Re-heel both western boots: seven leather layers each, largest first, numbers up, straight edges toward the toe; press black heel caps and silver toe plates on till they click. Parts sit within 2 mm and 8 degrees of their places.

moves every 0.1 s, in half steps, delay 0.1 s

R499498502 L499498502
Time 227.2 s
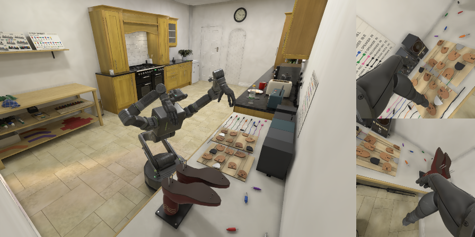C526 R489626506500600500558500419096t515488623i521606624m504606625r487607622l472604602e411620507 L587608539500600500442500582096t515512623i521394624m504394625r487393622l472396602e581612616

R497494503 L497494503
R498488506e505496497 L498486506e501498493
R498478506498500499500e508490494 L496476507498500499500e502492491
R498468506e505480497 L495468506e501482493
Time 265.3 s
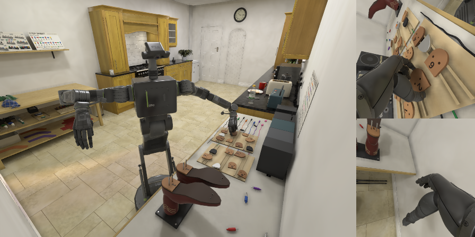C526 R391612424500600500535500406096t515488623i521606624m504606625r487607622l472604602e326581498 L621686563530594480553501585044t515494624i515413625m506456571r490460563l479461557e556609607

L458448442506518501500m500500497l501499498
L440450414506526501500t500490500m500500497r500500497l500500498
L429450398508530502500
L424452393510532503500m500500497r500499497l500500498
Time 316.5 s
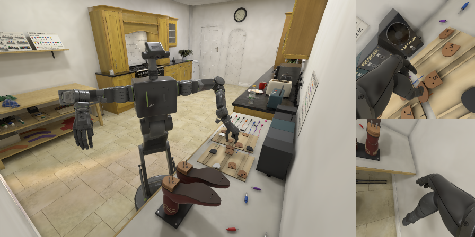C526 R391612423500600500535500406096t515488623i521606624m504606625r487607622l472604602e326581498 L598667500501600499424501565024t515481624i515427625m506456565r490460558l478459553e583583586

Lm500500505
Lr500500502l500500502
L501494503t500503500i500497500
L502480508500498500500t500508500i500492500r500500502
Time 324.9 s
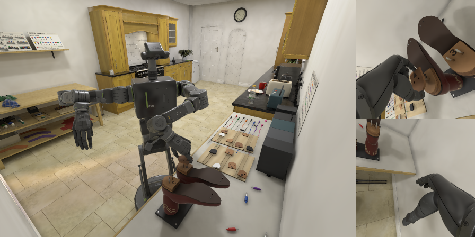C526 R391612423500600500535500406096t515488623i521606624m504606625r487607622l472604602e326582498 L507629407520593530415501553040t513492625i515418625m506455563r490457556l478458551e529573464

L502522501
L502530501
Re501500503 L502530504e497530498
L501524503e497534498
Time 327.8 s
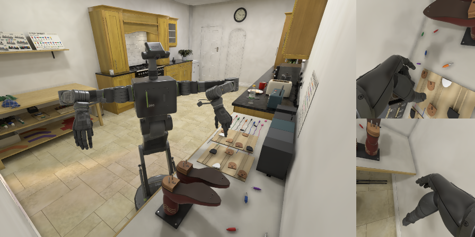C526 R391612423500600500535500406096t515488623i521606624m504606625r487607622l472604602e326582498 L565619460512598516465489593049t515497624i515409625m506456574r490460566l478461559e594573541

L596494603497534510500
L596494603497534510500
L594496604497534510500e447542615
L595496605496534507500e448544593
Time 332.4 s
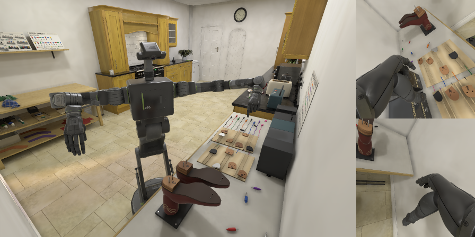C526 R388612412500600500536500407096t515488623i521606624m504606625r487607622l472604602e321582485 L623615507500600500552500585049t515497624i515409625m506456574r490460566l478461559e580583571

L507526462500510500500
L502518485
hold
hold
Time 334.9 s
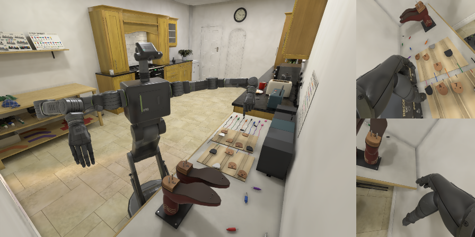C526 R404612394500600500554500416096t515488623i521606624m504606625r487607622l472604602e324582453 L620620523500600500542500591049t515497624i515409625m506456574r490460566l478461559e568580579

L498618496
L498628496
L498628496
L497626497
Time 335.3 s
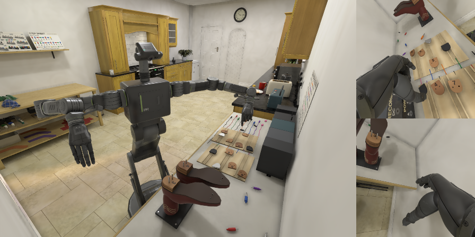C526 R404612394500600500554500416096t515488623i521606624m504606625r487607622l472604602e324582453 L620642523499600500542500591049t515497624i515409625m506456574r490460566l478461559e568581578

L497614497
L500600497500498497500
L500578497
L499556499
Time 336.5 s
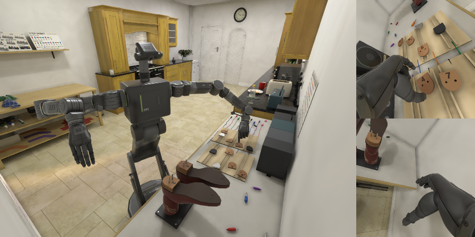C526 R404612394500600500554500416096t515488623i521606624m504606625r487607622l472604602e324582453 L620676523500600500541500591049t515497624i515409625m506456574r490460566l478461559e574586566

L503550500
L503536497
L500524497
L499512499
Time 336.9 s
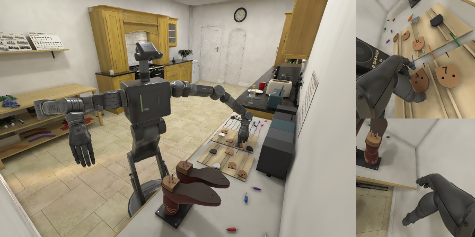C526 R404612394500600500554500416096t515488623i521606624m504606625r487607622l472604602e324582453 L621687523499600501541500591049t515497624i515409625m506456574r490460566l478461559e575594559

hold
hold
hold
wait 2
L501500501
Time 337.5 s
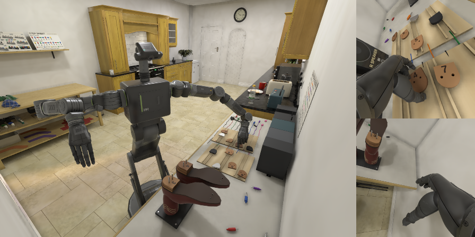C526 R404612394500600500554500416096t515488623i521606624m504606625r487607622l472604602e324582453 L621688523500600501541500591050t515497624i515409625m506456574r490460566l478461559e575595559

L500500503
Lt501500500
Li500502500
hold
Li500503501
Lt500497500i500505500
L501502499t500496501i500506501
L501504499500500500500t500491500i501510500m500500497r500500498l501500498
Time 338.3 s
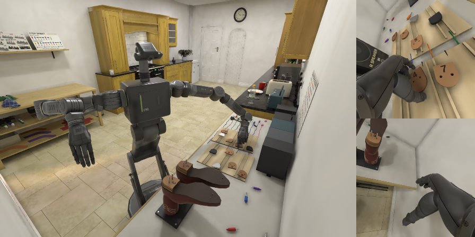C526 R404612394500600500554500416096t515488623i521606624m504606625r487607622l472604602e324582453 L621688524500600500541500591050t515497624i515408625m506456574r490460566l478461559e575595559

Lt500490500i501511500r500500497
L500506500m500500497l501499497
Lt500492500i500508500m500500497r500500497
Lt500499500i500501500m500500497r500500497l500500498
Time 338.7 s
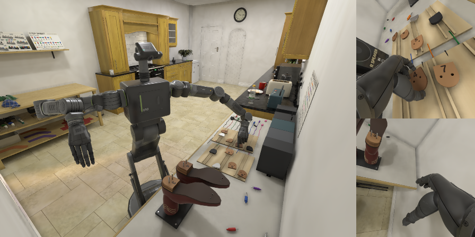C526 R404612394500600500554500416096t515488623i521606624m504606625r487607622l472604602e324582453 L621688524500600500541500591041t515491624i515414625m506456571r490460563l479460557e575596559

Lr500499498l500500499
Lm500500501r500500501
Lm500500503r500500502l500500502
Lt500498500i500503500
hold
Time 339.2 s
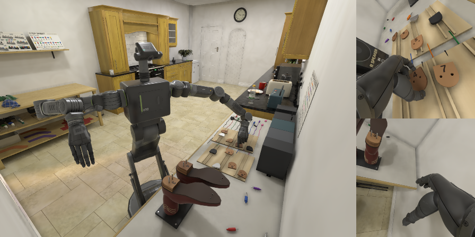C526 R404612394500600500554500416096t515488623i521606624m504606625r487607622l472604602e324582453 L621688524500600500541500591041t515491624i515414625m506456570r490460562l479460556e575596559

L500504497
L500502497
L501500499m500500499e497506506
L501498499e496504507
Le497504506
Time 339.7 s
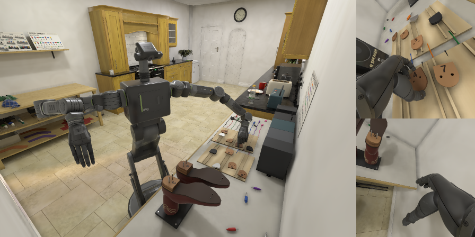C526 R404612394500600500554500416096t515488623i521606624m504606625r487607622l472604602e324582453 L621688524500600500541500591041t515491624i515415625m506456571r490460563l479460557e574596559

L499496499
L499494499
L500492497
L500488497
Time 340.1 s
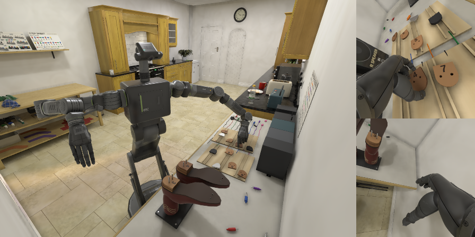C526 R404612394500600500554500416096t515488623i521606624m504606625r487607622l472604602e324582453 L621688524500600500541500591041t515491624i515415625m506456570r490460563l479460557e574596560

L500482497
L500474500e493490521
L500468506
L499474518499504501500
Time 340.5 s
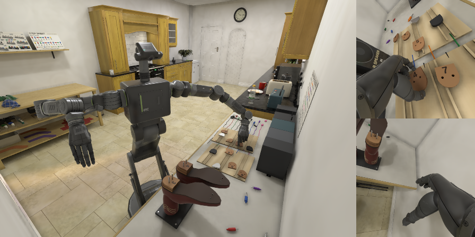C526 R404612394500600500554500416096t515488623i521606624m504606625r487607622l472604602e324582453 L621684524500600500541500591041t515491624i515415625m506456570r490460563l479460557e574594563

L501486534499506501500
L503494544500508500500
L503498549500508500500
L501498551499508501500
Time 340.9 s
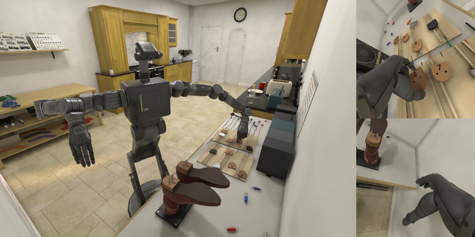C526 R404612394500600500554500416096t515488623i521606624m504606625r487607622l472604602e324582453 L621681530500600500544500590041t515491624i515415625m506456570r490460563l479460557e573593566

L501498551499510501500
L501498551500510500500e496522504
L501500548500508500500
L500508544500506500500
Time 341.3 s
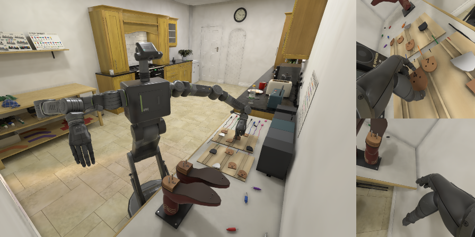C526 R404612394500600500554500416096t515488623i521606624m504606625r487607622l472604602e324582453 L622681541499600499550502586041t515491624i515415625m506456570r490460563l479460557e572596566

L502520527500506500500
L502530513
L501528501
L499518499
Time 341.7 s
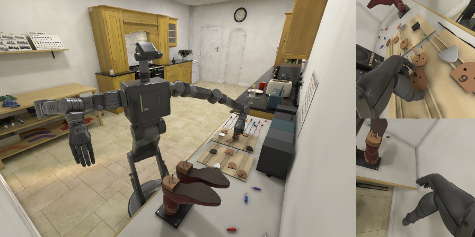C526 R404612394500600500554500416096t515488623i521606624m504606625r487607622l472604602e324582453 L622685548499600498553502584041t515491624i515415625m506456570r490460563l479460557e572603562

hold
hold
hold
hold
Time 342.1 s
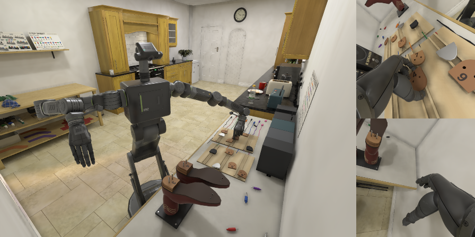C526 R404612394500600500554500416096t515488623i521606624m504606625r487607622l472604602e324582453 L622687548499600499553502584041t515491624i515415625m506456570r490460563l479460557e571606559

Lt500495500i500504500
Lt501491500i501508500m500500498r500499498l500500498
L500496497i501509500m500500497r500500497
L500480494t501490500i501510500m500500497l501499498e495476531
L498460484500498500500m500500497r499500497l501499498e493452554
L492450456501492499500m500500497l501499498
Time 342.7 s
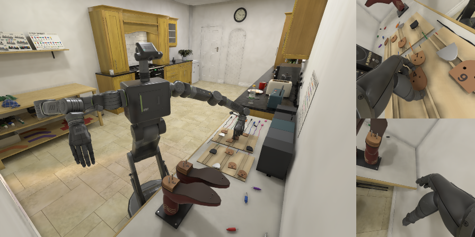C526 R404612394500600500554500416096t515488623i521606624m504606625r487607622l472604602e324582453 L621686548499600499553502584039t515490624i516416625m506456568r491459560l479460555e571604562

L481454427500486500500m500500497r500499497l500500498
L472454402499482501500
L467454383499478501500m500499498r500499498l500500498
L464452372500476500500
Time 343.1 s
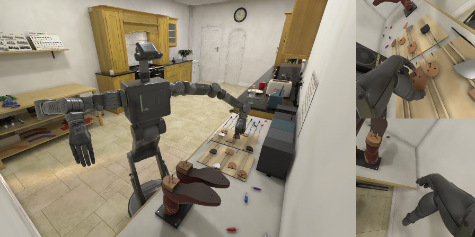C526 R404612394500600500554500416096t515488623i521606624m504606625r487607622l472604602e324582453 L618677535499600499546501589039t515490625i516416625m506456564r490459558l479460553e570591573

L463452371500476500500
L460452371500476500500r500499499l500499499
L458454372499476501500
L456452375497474500500
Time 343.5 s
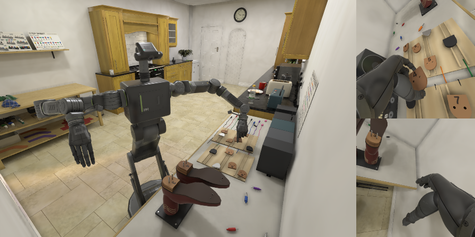C526 R404612394500600500554500416096t515488623i521606624m504606625r487607622l472604602e324582453 L611667509499600500530500595040t515490625i516416625m506455563r490458556l478459551e570585575

L453452375499474499500
L450452378500474500500
L446452377499474501500
L442452381499474501500
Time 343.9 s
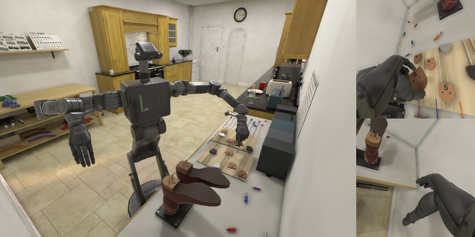C526 R404612394500600500554500416096t515488623i521606624m504606625r487607622l472604602e324582453 L601657483500600500513500599040t515490625i516416625m506455563r490457556l478458551e571587571

L438452386500474500500
L433450390500474500500e518524432
L429450391500474500500
L425452396500472500500
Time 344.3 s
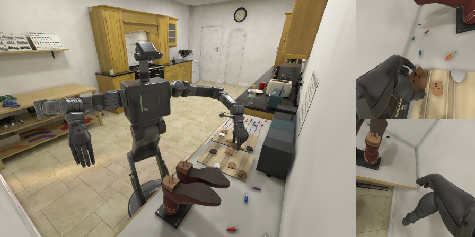C526 R404612394500600500554500416096t515488623i521606624m504606625r487607622l472604602e324582453 L588647459500600499494501600040t515490625i516416625m506455563r490457556l478458551e575594559

L421454400500472500500
L415450403499474499500
L411450405499474499500
L409452410500474500500
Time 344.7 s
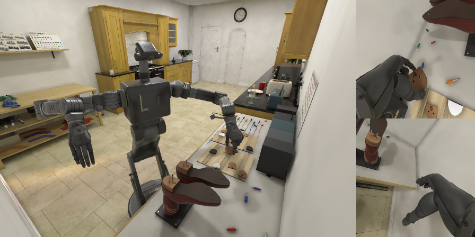C526 R404612394500600500554500416096t515488623i521606624m504606625r487607622l472604602e324582453 L571637438500600499476501597040t515490625i516416625m506455563r490457556l478458551e577599539

L402452415500474500500
L400454419500474500500e468492371
L396454423500474500500e457484368
L393464426500476500500e449472374
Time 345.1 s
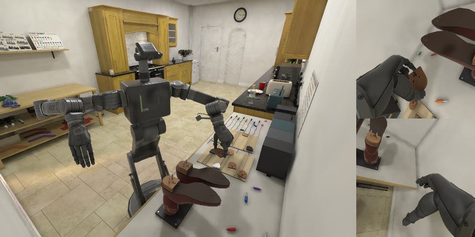C526 R404612394500600500554500416096t515488623i521606624m504606625r487607622l472604602e324582453 L551627419500600499457501590040t515490625i516416625m506455563r490457556l478458551e572601511

L388480427500476500500e435476377
L386490431499474499500e419482382
L384496434499474499500
L381498434499474501500
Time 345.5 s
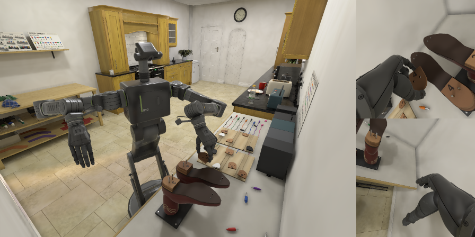C526 R404612393500600500554500416096t515488623i521606624m504606625r487607622l472604602e324582453 L527622403501600499442501581040t515490625i516416625m506455563r490457556l478458551e558596485

L381498437499476501500e389476408
L387500442499478499500e390454421
L395504448499478499500e392446436
L424516464499484501500e417454457
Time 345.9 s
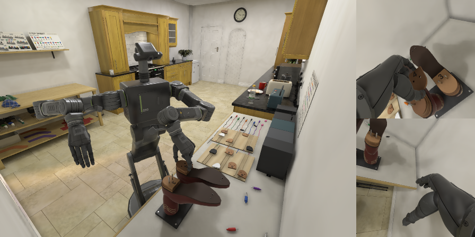C526 R404612393500600500554500416096t515488623i521606624m504606625r487607622l472604602e325582453 L502623389501600499428501569040t515490625i516416625m506455563r490457556l478458551e536591466

L460530481499492501500e453476480
L489530495e481494493
Le493498496
L503504503500500500500
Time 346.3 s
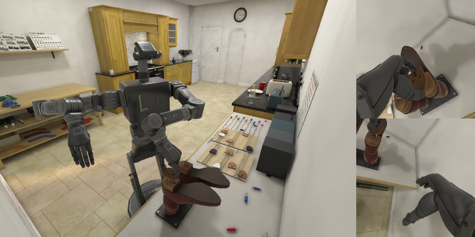C526 R403612393500600500554500416096t515488623i521606624m504606625r487607622l472604602e324581453 L491628383501600499423502563040t515490625i516416625m506455563r490457556l478458551e524585460

hold
hold
hold
hold
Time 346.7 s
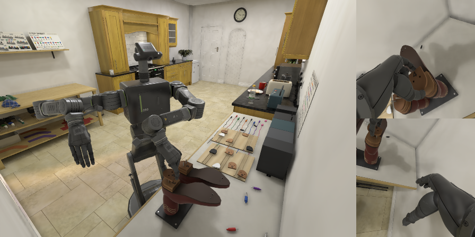C526 R404612394500600500554500416096t515488623i521606624m504606625r487607622l472604602e325582453 L491628384501600499422502563040t515490625i516416625m506455563r490457556l478458551e524585460

L504498504
hold
L502496504
hold
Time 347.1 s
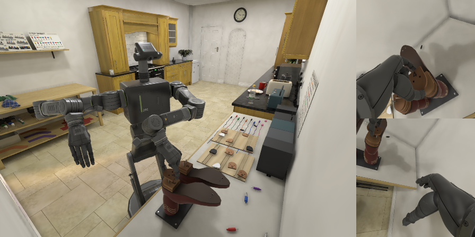C526 R404612393500600500554500416096t515488623i521606624m504606625r487607622l472604602e325582453 L491628384501600499423502563040t515490625i516416625m506455563r490457556l478458551e524585460

hold
hold
L502500504
L502504504501500499500e494492497
L502510504e493490496
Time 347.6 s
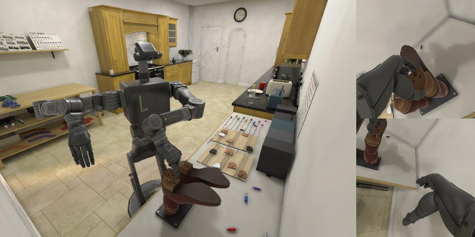C526 R404612393500600500554500416096t515488623i521606624m504606625r487607622l472604602e325582453 L491628384501600499423502563040t515490625i516416625m506455563r490457556l478458551e524585460

L500512503e493494496
L500522503e496504499
L501528501e496508499
L503530503e497514500
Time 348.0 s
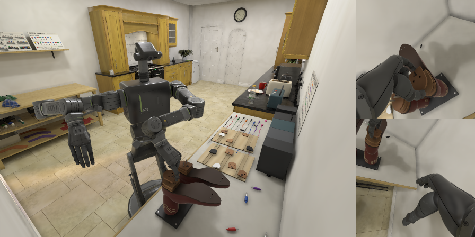C526 R404612393500600500554500416096t515488623i521606624m504606625r487607622l472604602e325582453 L491632384502600500423502563040t515490625i516416625m506455563r490457556l478458551e524584460

L502524504
L500512503
L501504501
hold
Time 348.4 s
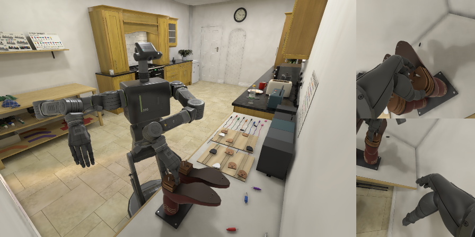C526 R404612393500600500554500416096t515488623i521606624m504606625r487607622l472604602e325582453 L491637384502600500423502563040t515490625i516416625m506455563r490457556l478458551e524586460

hold
Lt500493499i500507500
L501500501t500498500i500502500
Lt500501500i500499500
L500492503t500501500i500499500
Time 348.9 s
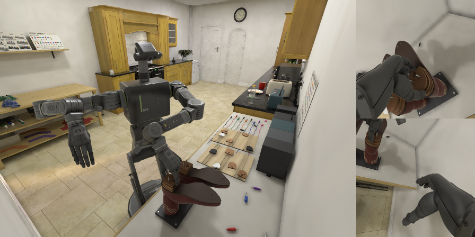C526 R404612394500600500554500416096t515488623i521606624m504606625r487607622l472604602e325582453 L491637384502600500423502563041t515491624i515415625m506455563r490457556l478458551e524586460

L500468503t500502500i500498500
L504444507t500502500i500498500
L522430523500508500500t500505500i500495500m500500502r500501502l500501501
L542430546500516500500m500501505r500503503e570454531
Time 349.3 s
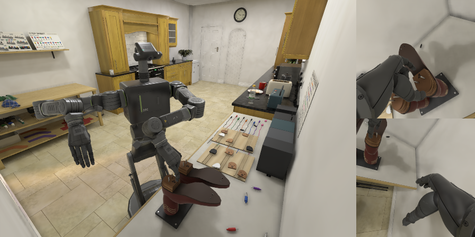C526 R404612393500600500554500416096t515488623i521606624m504606625r487607622l472604602e325582453 L492630385502600500423502564044t515493624i515413625m506455563r490457556l478458551e525584460

L568452573500526500500m500500506r500502506l501502505e607462552
L586482593501534501500m500500506r500501504l501501503e627486579
L593498602503538503500m500500506r500500503l501502504e630504598
L595502606501538501500m500501505r500500502l500501504e622508616
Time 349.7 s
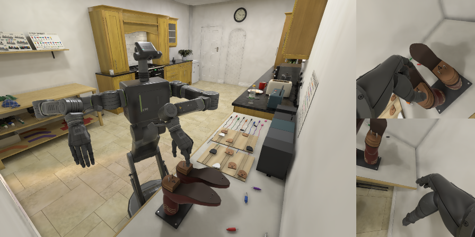C526 R404612394500600500554500416096t515488623i521606624m504606625r487607622l472604602e324581453 L506622400502600499437502578050t515497624i515409625m506456570r490460561l479460555e546577471

L592502604501538501500r500500502e609506626
L590510602503538500500r500500502l500499503e593508638
L592526601503538500500r500500502
L589542598501536501500r500500502
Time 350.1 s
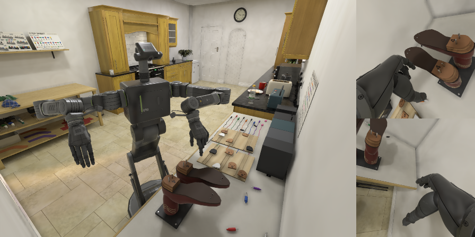C526 R404612394500600500554500416096t515488623i521606624m504606625r487607622l472604602e324582453 L525623422502600499461501592049t515497624i515409625m506457574r490460564l478461559e569579497

L585554594501534501500r500500502
L584556591501534501500
L584556591501536501500
L586556593500536500500e497498646
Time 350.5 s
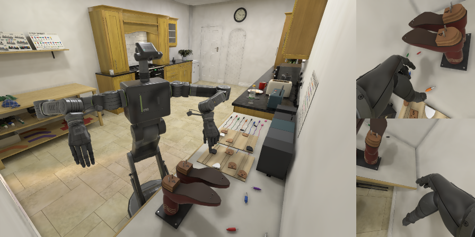C526 R404612394500600500554500416096t515488623i521606624m504606625r487607622l472604602e324582453 L543634441501600500486501599049t515497624i515409625m506457574r490460566l479461560e579584530

L585558594500534500500
L584556591500534500500
L586558593501536501500
L586556590500536500500
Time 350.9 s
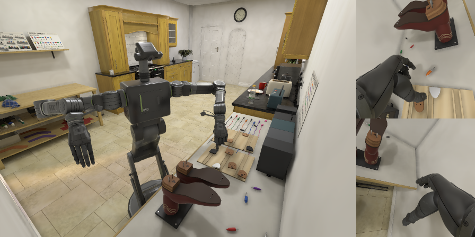C526 R404612394500600500554500416096t515488623i521606624m504606625r487607622l472604602e324582453 L560647461501600499511501599049t515497624i515409625m506457574r490460566l479461560e576584558

L586556590500536500500
L586556590500536500500
L584556591500536500500
L580556587500536500500
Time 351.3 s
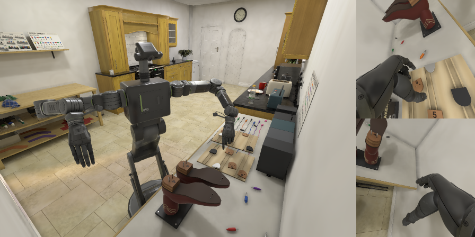C526 R404612394500600500554500416096t515488623i521606624m504606625r487607622l472604602e324582453 L578659480500600499535501594049t515497624i515409625m506457574r490460566l479461560e572583571

L577554581500534500500
L567550569500530500500
L547546550500520500500
L525540526500512500500
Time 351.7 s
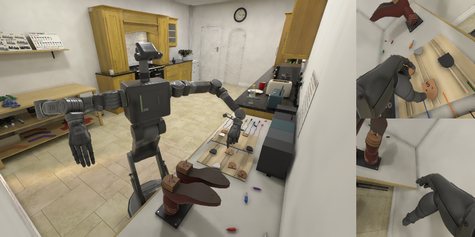C526 R404612394500600500554500416096t515488623i521606624m504606625r487607622l472604602e324582453 L594670497499600499555501584049t515497624i515409625m506457574r490460566l479461560e572585571

L510524510
hold
L499500499
hold
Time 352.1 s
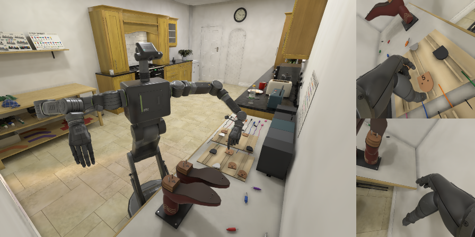C526 R404612394500600500554500416096t515488623i521606624m504606625r487607622l472604602e324582453 L596674499499600499558502582049t515497624i515409625m506457574r490460566l479461560e573587569

hold
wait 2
L500500494
hold
hold
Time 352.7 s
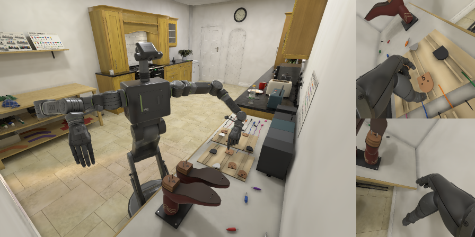C526 R404612394500600500554500416096t515488623i521606624m504606625r487607622l472604602e324582453 L595674499499600499558501582049t515497624i515409625m506457574r490460566l479461560e573587569

hold
L503520497
L504540496e508512477
L504550496503502500500
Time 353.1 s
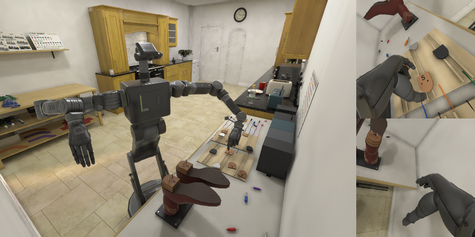C526 R404612394500600500554500416096t515488623i521606624m504606625r487607622l472604602e324582453 L596677499499600499558501582049t515497624i515409625m506457574r490460566l479461560e573588568

L504544496
L501536499
L500524500
L500512500
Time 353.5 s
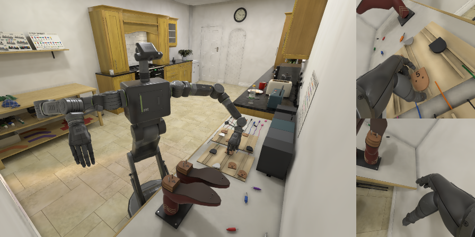C526 R404612394500600500554500416096t515488623i521606624m504606625r487607622l472604602e324582453 L596686498499600500559500581049t515497624i515409625m506457574r490460566l479461560e574591562

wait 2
L499498499
hold
Lt500495500i500507500
Lt500489500i500512500
